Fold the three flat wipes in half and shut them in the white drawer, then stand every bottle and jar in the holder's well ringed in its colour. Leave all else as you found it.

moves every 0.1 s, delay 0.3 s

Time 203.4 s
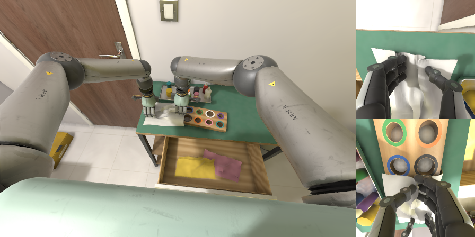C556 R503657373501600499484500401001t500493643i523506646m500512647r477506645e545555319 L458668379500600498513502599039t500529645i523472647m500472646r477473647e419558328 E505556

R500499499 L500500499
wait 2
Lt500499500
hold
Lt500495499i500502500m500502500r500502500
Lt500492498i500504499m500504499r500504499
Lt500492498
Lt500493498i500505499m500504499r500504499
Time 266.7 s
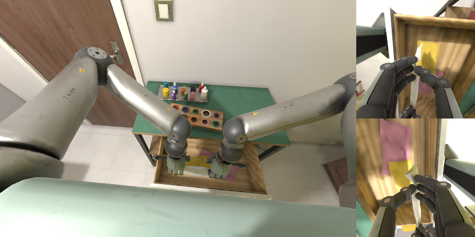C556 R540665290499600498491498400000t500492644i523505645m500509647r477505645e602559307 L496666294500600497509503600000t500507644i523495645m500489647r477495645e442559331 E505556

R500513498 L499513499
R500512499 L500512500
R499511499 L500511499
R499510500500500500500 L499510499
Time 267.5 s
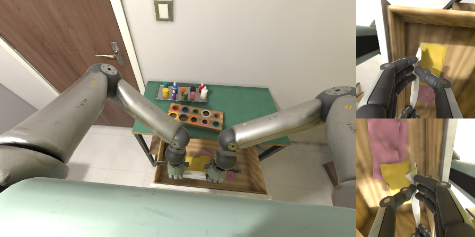C556 R539677289500600497491497400000t500492644i523505645m500509647r477505645e600568306 L496678293499600497509503600000t500507644i523495645m500489647r477495645e443567329 E505556

R500507504501500500500 L500507504
R500506507 L500507506501499500500
R500506509502500500500 L499506508502500499500
R500505509502500500500 L500505509502500499500
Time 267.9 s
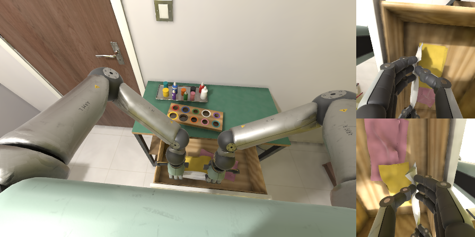C556 R539681290500600497491497400000t500492644i523505645m500509647r477505645e600570306 L496683294499600497509503600000t500507644i523495645m500489647r477495645e443570329 E505556

R500505509502500500500 L500505510502500500500
R500505509502500500500 L500506509502500500500
R501505508503500499500 L501506508503500500500
R501505508 L501505508503500500500
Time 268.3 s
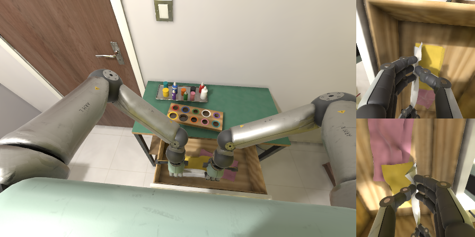C556 R540684293500600499491499400000t500492644i523505645m500509647r477505645e600571305 L496685297500600499508501600000t500507644i523495645m500489647r477495645e442571329 E505556

R500505508502500500500 L500504509502500499500e502498500
R500505509503500500500e503506496 L500505509502500499500e501499500
R500505509503500500500e504509494 L500505509503500500500e501502499
R500505509503500500500e504509494 L501505509503500500500e499506499
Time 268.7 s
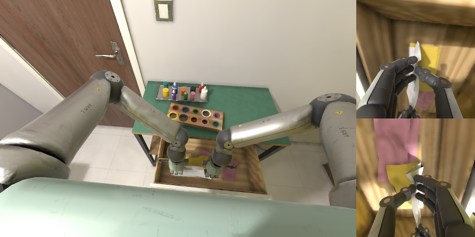C556 R540687298500600502491502400000t500492644i523505645m500509647r477505645e600572305 L496688302500600503509497600000t500507644i523495645m500489647r477495645e443571328 E505556

R501505510503500500500e503508495 L501505510503500499500e496508498
R501505510503500500500 L500506510503500499500e494508498
R500506510504500499500 L500506511504500500500e496510497
R500506511504500499500 L500506511504500500500
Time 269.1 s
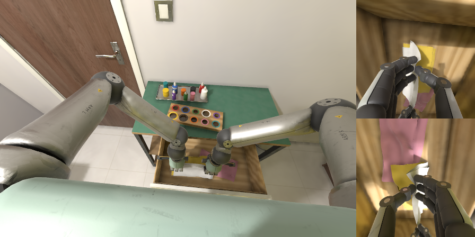C556 R540689302500600506491507401000t500492644i523505645m500509647r477505645e602576303 L497691306500600506509494599000t500507644i523495645m500489647r477495645e442573328 E505556

R500506510503500500500 L500506510503500499500
R501506509503500500500 L501506509503500499500
R501506508503500500500 L501506508503500500500
R500506508503500500500 L501506508503500500500
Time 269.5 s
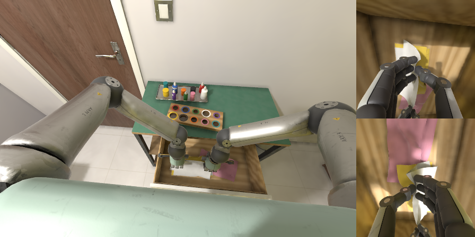C556 R541692307501599511491511401000t500492644i523505645m500509647r477505645e601578303 L497694311501599511509489599000t500507644i523495645m500489647r477495645e441576327 E505556

R500507508503500499500 L500506508503500500500e497509497
R500507507503500500500 L500507508503500499500e494511496
R500506507503500500500 L499507507503500499500e495511496
R501506507503500500500 L500507508504500500500
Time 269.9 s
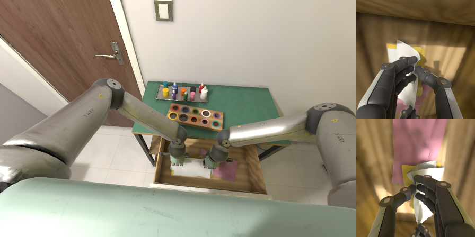C556 R541695311501599515491515402000t500492644i523505645m500509647r477505645e601579302 L498696315501599515509485599000t500507644i523495645m500489647r477495645e442577327 E505556

R500507507503500500500 L500507507503500500500
R500507507503500500500 L500506507503500499500
R500507507503500499500 L500506507503500499500
R500507508503500499500 L500507507503500500500
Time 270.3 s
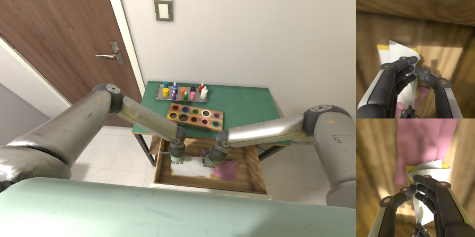C556 R542698315502598519492519402000t500492644i523505645m500509647r477505645e600580302 L498699319502598519509481598000t500507644i523495645m500489647r477495645e440582325 E505556

R500507508503500500500e501508495 L501508508503500500500e498510496
R501508508503500500500e503510493 L501508508503500499500e495512494
R501508508503500500500e501510494 L500508509503500499500e496511495
R501508508503500500500e499508496 L500509508503500500500
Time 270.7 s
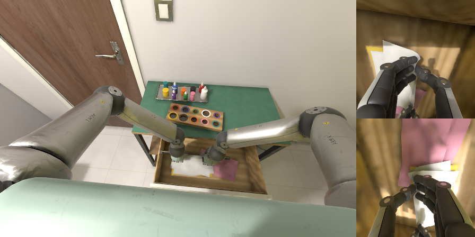C556 R542702319502597524492524403000t500492644i523505645m500509647r477505645e599583301 L498703323502597524509476597000t500507644i523495645m500489647r477495645e441585324 E505556

R500508507503500500500 L500509508503500500500
R500508508503500500500 L500508507
R500507506502500500500 L500507506502500500500
R500505505502500500500 L500505505
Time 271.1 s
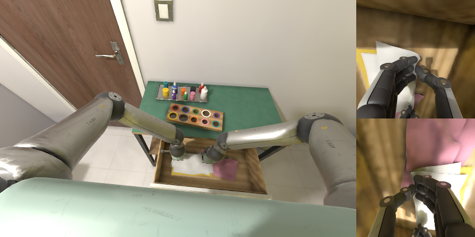C556 R542705322502596527492527404000t500492644i523505645m500509647r477505645e600586299 L499707326502596527509473596000t500507644i523495645m500489647r477495645e440588322 E505556

R500504503 L500503503502500499500
R500502501501500499500 L500501502
hold
hold
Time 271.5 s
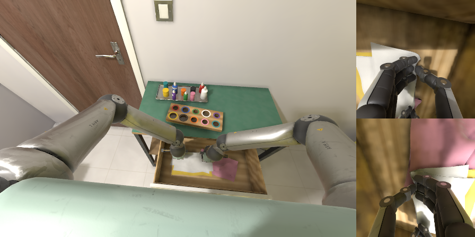C556 R542709325502595530492530405000t500492644i523505645m500509647r477505645e598588299 L499710329502595530508470595000t500507644i523495645m500489647r477495645e441590321 E505556

hold
L499499500t500496498
L499499501t500500499i500498501m500504498r500498500
L500499502t500505501i500494502m500500499r500494501
L500498502i500495501m500501499r500495501
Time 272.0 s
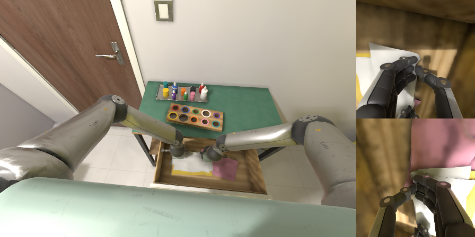C556 R543710326503595531492531405000t500492644i523505645m500509647r477505645e598589299 L499711330503595531508469595000t500507644i523495645m500489647r477495645e441590321 E505556

L500498501t500508502i500494501m500496500r500493501
L500499501t500504501i500498500m500498500r500497500
L500499502t500506500i500495500m500495500r500495500
L500498502t500502500i500498500m500499500r500499500
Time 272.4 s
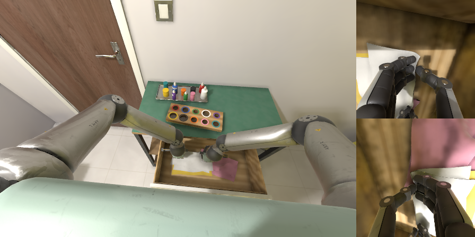C556 R543710326503595531492531405000t500492644i523505645m500509647r477505645e598589299 L499710331503595531508469595003t500510644i523490646m500490646r477490646e441589322 E505556

L500498502t500505500i500495500m500496500r500496500
Lt500505500i500495500m500495500r500495500
Lm500496500
L499499500
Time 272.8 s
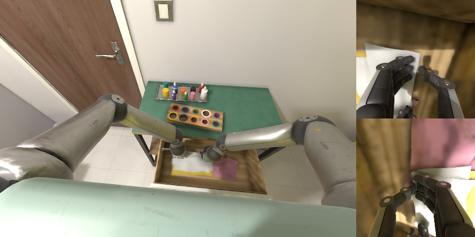C556 R543710326503595531492531405000t500492644i523505645m500509647r477505645e598589299 L499710332503595531508469595012t500515645i523486646m500486646r477486646e441589322 E505556

hold
hold
L500499499
hold
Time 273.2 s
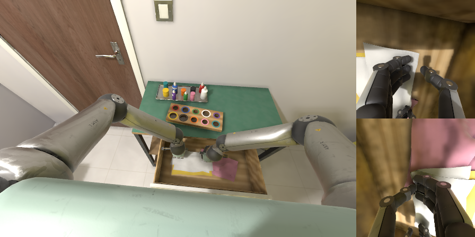C556 R543710326503595531492531405000t500492644i523505645m500509647r477505645e598589299 L499710333503595531508469595020t500520645i523481646m500482646r477481646e441589322 E505556

hold
L500499501502500500500
L500498504503500500500e497505498
L500498505504500500500e494507497
L499498505505500500500e495506497
L500499504504500499500
L500499503503500499500
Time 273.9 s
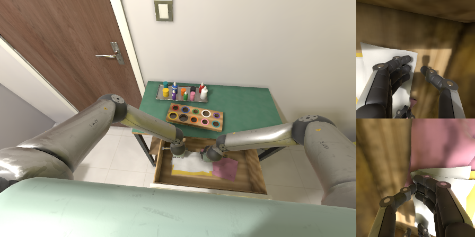C556 R543709326503595531492531405000t500492644i523505645m500509647r477505645e598589299 L499709334503594534508466594020t500520645i523481646m500482646r477481646e439590321 E505556

L499500502
hold
L500501500
L500502500
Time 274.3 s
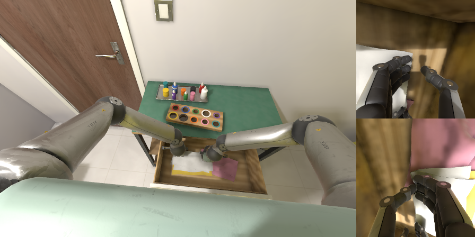C556 R543709326503595531492531405000t500492644i523505645m500509647r477505645e598589299 L500709336504592539508461592020t500520645i523481646m500482646r477481646e439591321 E505556

L499503499
L499503499
L500502500
L500501500
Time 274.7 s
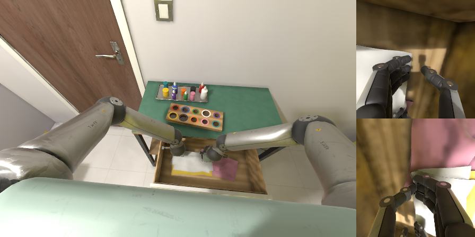C556 R543709326503595531492531405000t500492644i523505645m500509647r477505645e598589299 L500710336504592539508461592020t500520645i523481646m500482646r477481646e439592320 E505556

hold
hold
hold
L499500499
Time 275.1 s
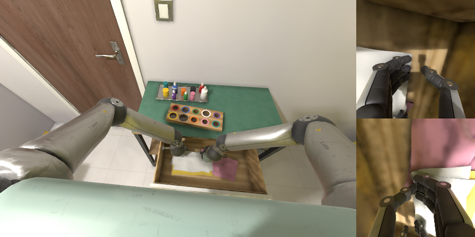C556 R543709326503595531492531405000t500492644i523505645m500509647r477505645e598589299 L500711336504592539508461592020t500520645i523481646m500482646r477481646e439592320 E505556

hold
L499500499
L499500498
L499499497
L500499496
L500499495
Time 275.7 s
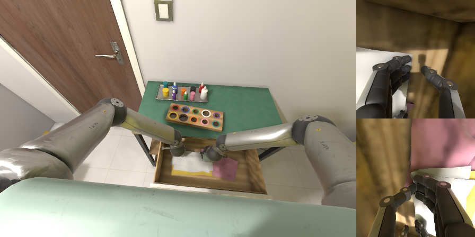C556 R543709326503595531492531405000t500492644i523505645m500509647r477505645e598589299 L499712336504592539508461592020t500520645i523481646m500482646r477481646e439592320 E505556

L499499494
L499499495
L499500495
L499500495
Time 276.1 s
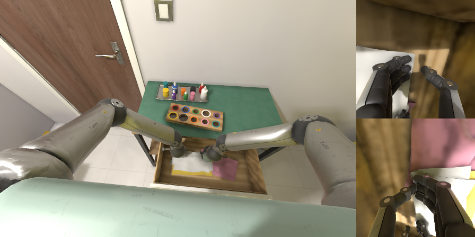C556 R543709326503595531492531405000t500492644i523505645m500509647r477505645e598589299 L499711334504592539508461592020t500520645i523481646m500482646r477481646e439593320 E505556

L499499495
L499499496
L499499497
hold
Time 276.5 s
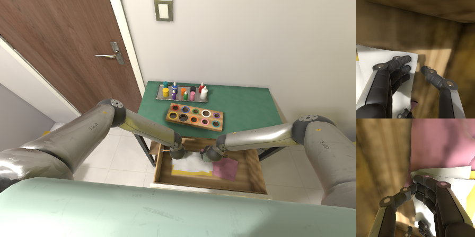C556 R543709326503595531492531405000t500492644i523505645m500509647r477505645e598589299 L499712332504592539508461592020t500520645i523481646m500482646r477481646e439593320 E505556

L500499499
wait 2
L500499501
L500499503
L500498505
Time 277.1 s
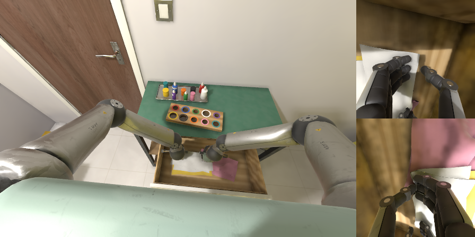C556 R543709326503595531492531405000t500492644i523505645m500509647r477505645e598589299 L499711332504592539508461592020t500520645i523481646m500482646r477481646e439593320 E505556

L500498505
L500499505
L500500505
L500500505
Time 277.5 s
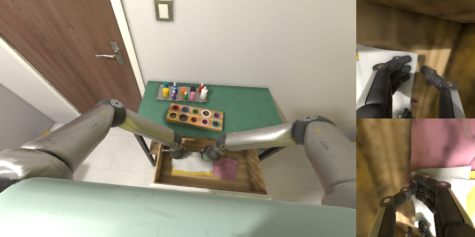C556 R543709326503595531492531405000t500492644i523505645m500509647r477505645e598589299 L499711333504592539508461592020t500520645i523481646m500482646r477481646e439593320 E505556

L500500504
L500501502
hold
hold
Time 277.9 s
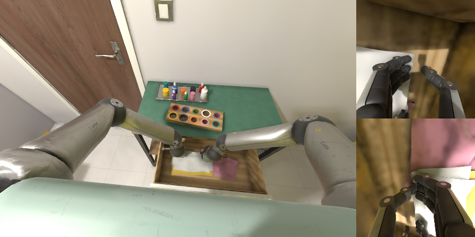C556 R543709326503595531492531405000t500492644i523505645m500509647r477505645e598589299 L499711336504592539508461592020t500520645i523481646m500482646r477481646e439592320 E505556

L499500499
hold
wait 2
L499500499
hold
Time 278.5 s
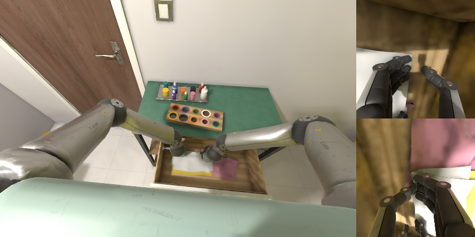C556 R543709326503595531492531405000t500492644i523505645m500509647r477505645e598589299 L500712336504592539508461592020t500520645i523482646m500482646r477481646e439593320 E505556

hold
hold
L500500499
Li500500501
hold
Li500499501
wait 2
L499500499
L499500497
L499500496i500498500
L499500496
L499500495
L499500494i500497501
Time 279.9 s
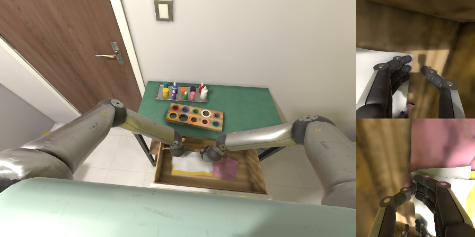C556 R543709326503595531492531405000t500492644i523505645m500509647r477505645e598589299 L500712336504592539508461592020t500520645i523483647m500482646r477482646e439593320 E505556

L499500495
L499499495i500496501
L499499495m500499500
L500500496
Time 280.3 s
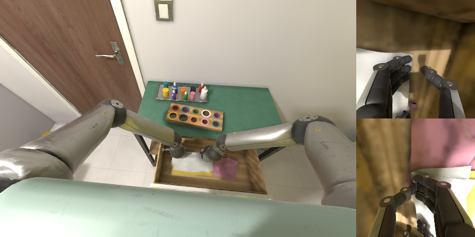C556 R543709326503595531492531405000t500492644i523505645m500509647r477505645e598589299 L499712334504592539508461592020t500520645i523483646m500482646r477482646e439593319 E505556

L500500497i500497501
L500500497
hold
hold
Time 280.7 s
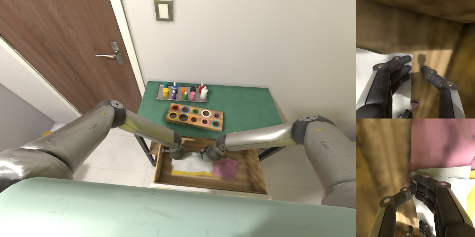C556 R543709326503595531492531405000t500492644i523505645m500509647r477505645e598589299 L499712332504592539508461592020t500520645i523482646m500482646r477482646e439594319 E505556

Li500496502m500499501
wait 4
L499500501
L500500503i500495501
L500500504
L500500505
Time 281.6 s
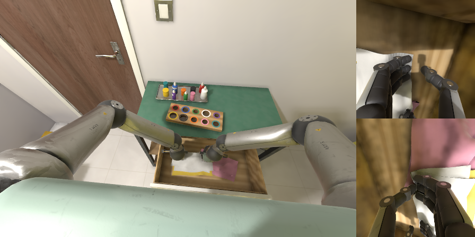C556 R543709326503595531492531405000t500492644i523505645m500509647r477505645e598589299 L499712332504592539508461592020t500520645i523482647m500482647r477482646e439594319 E505556

L500500506
L500500507
L500500507m500499500
L500500506
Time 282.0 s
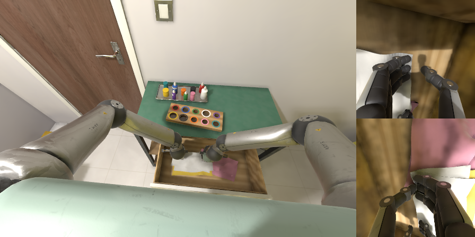C556 R543709326503595531492531405000t500492644i523505645m500509647r477505645e598589300 L499712333504592538508462592021t500520645i523481647m500482647r477482646e439594320 E505556

L500501504
L500501503i500498501
hold
hold
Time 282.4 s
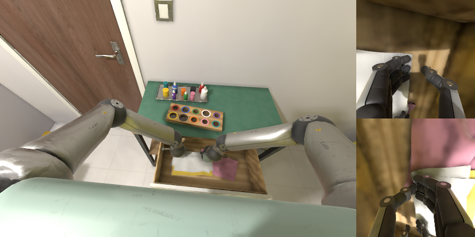C556 R543709326503595531492531405000t500492644i523505645m500509647r477505645e598589300 L499712336504592538508462592021t500520645i523480647m500481647r477482646e439593320 E505556

hold
R500499501t500504498
R500498502t500501500i500502501m500497499r500502500 Li500498502
R499498502t500495501i500506502m500502500r500506501
R499499502t500496501i500505502m500501500
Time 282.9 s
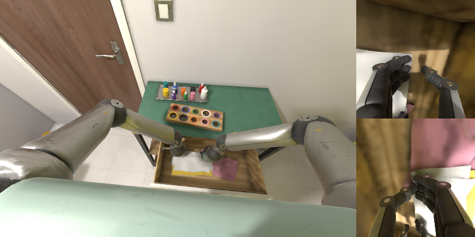C556 R543709326503595531492531405000t500492644i523505645m500509647r477505645e598589300 L500712336504592538508462592021t500520645i523481646m500481647r477482646e439593320 E505556

R500499502t500492501i500507501m500505500r500507501
R500498501t500497501i500502500m500501500r500503501
R500498501t500495500i500504500m500504500r500504500
R500499502t500498500i500501500m500501500r500502500 Li500496501
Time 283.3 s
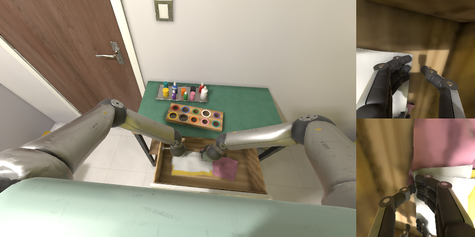C556 R543709327503595531492531405003t500489644i523510647m500510647r477510646e598588300 L500712336504592538508462592021t500520645i523482647m500481647r477482646e439593320 E505556

R500499502t500495500i500505500m500504500r500505500
R499498502t500495500i500505500m500505500r500505500 Lm500500501
Ri500505500
Rr500503500 Li500496501
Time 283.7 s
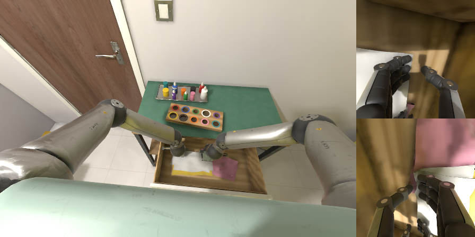C556 R543709328503595531492531405011t500485645i523513647m500514647r477513647e598588300 L500712336504592538508462592021t500520645i523482647m500481647r477482646e439593320 E505556

hold
Lm500499500
hold
hold
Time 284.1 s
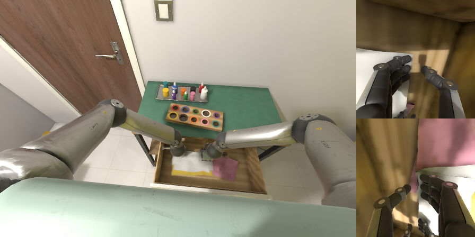C556 R543708329503595531492531405020t500480645i523518647m500518647r477518647e598588300 L500712336504592538508461592020t500520645i523482647m500482647r477482646e439593320 E505556

hold
hold
R500500500
Lm500499499
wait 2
R499498499 L500498499
R499497498 L499497498
R500496497501500500500 L499495497i500496500m500500501
R500496496 L499494496
R500495495501500500500 L500493495i500501499
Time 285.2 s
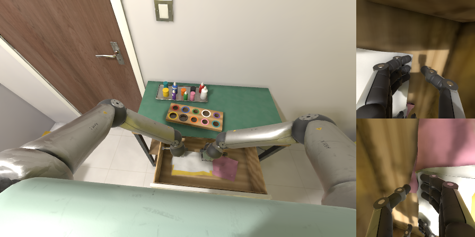C556 R543708329503595531492531405020t500480645i523519647m500518647r477519647e598588300 L500712336504592538508461592021t500520645i523480647m500481646r477482646e439593320 E505556

R501494496 L500493495t500499500i500503499m500501500r500501500
R502494495 L499493494500500501500t500498499i500502499
R502493493 L498493493499500502500t500495498i500503499m500503499r500502499
R504491491499500500500 L498492492498500503500t500499500i500502500m500502500r500501500
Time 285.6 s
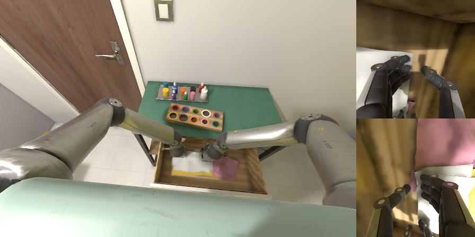C556 R543707327503595532492532406020t500480645i523519647m500518647r477519647e599587299 L499710334504592539508461592022t500520645i523478647m500481647r477482646e438592320 E505556

R505489490 L498492491497500504500t500499500i500500501m500501500
R507487489498500500500 L498492490496499506500t500497499i500501500m500502499r500501500
R508487488498500500500 L497492489496499507500t500499501i500502500m500502500r500501501
R508487487498500500500 L496492490496500507500t500501500i500501500m500501500r500499500
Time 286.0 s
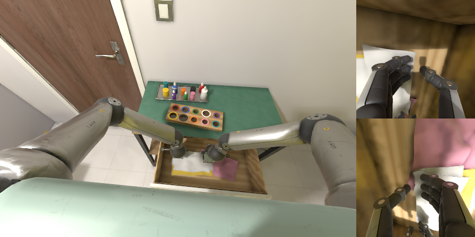C556 R544704325503595532492532406020t500480645i523519647m500518647r477519647e601586299 L499707332501593537509463592017t500517644i523481646m500483646r477483646e438592320 E505556

R507486487497500500500 L495493490495500507500t500498500i500502500m500501500r500501500
R507485488497500500500e509488498 L495495490495499507500t500499500i500502500m500501500r500502500
R507485489498500500500e509488498 L495496491496499507500t500499500i500501500m500501500r500501500
R507485489498500500500 L495498492496499507500t500497499i500502499m500502499r500502499
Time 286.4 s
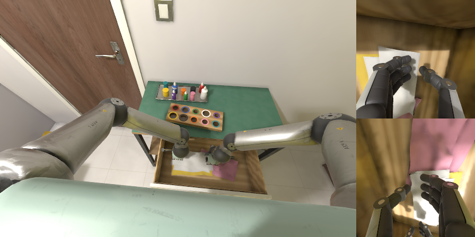C556 R547699320503596529492529405020t500480645i523519647m500518647r477519647e607582297 L497704328492595531511469595015t500517644i523482646m500484646r477483647e441592320 E505556

R507485490498500500500 L494498493496499507500t500499500i500502500m500502500r500502500
R508483490498500500500 L492498492496499507500i500501500m500500501r500501500
R507481490497500500500 L490499492496499508500t500497499i500501500m500501500r500501500e517496500
R507481489497500500500 L488499493496498509500t500500501i500501500m500501500r500501500e521491501
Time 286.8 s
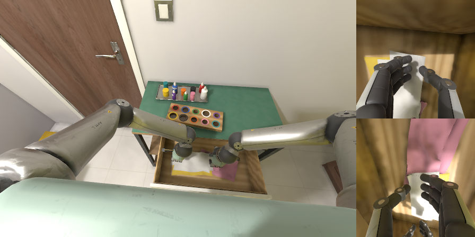C556 R551692314502597525492525404020t500480645i523519647m500518647r477519647e612576294 L495702323481595524513479597012t500515644i523484646m500485646r477485646e448593319 E505556

R507481490497500500500 L488498494497498509500i500500501r500500501e521490501
R507481490 L488500493497499508500t500498500i500502500m500502500r500502500e517495499
R507481491498500500500 L488500494496499507500t500499500i500502500r500502500e514498498
R506483492498500500500 L489499495497498507500i500501500m500501500r500501500e512497498
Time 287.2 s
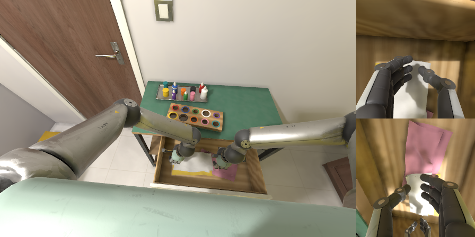C556 R555684310502598521492522403020t500480645i523519647m500518647r477519647e617571292 L490702320469593518513486598010t500514644i523485646m500486646r477486646e455591319 E505556

R505484493498500500500 L490499495498499506500t500496498i500502499m500502499r500502499e511498498
R504485494 L493499495498499504500t500499500i500502500m500501500r500501500e509498499
R503487495 L494500496498499503500t500499500i500501500e506497499
R502490496 L496501498t500497499i500502499m500502499r500502499
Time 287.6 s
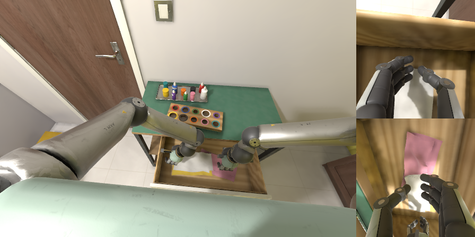C556 R558676306501598519492519402020t500480645i523519647m500518647r477519647e621566289 L485701318459590513512491599008t500514644i523486646m500488646r477487646e461590318 E505556

R501491497 L498503498t500495498i500503499m500503499r500503499
R501492497 L498507498t500502500i500499500m500499500r500499500
R500493497 L498509498t500500501i500500501m500500501r500500501
R500493498 L499510498t500498500i500502500m500501500r500502500
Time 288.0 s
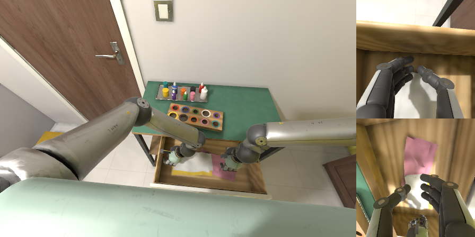C556 R559671305501598518492518402020t500480645i523519647m500518647r477519647e623563287 L483702317455589511511494599004t500511644i523488646m500489646r477489646e462589318 E505556

R500494498 L499510499t500496498
R500495498 L499508499t500502501i500500501m500499500r500499500
R500496498 L499506499t500504502i500499501m500498501
L499503499r500498501
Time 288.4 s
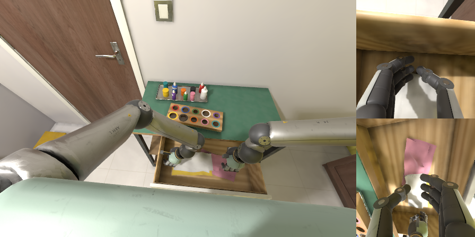C556 R560669304501598518492518402020t500480645i523519647m500518647r477519647e624562286 L483705316455589511511494599003t500511644i523489646m500490646r477489646e463591317 E505556

hold
hold
hold
hold
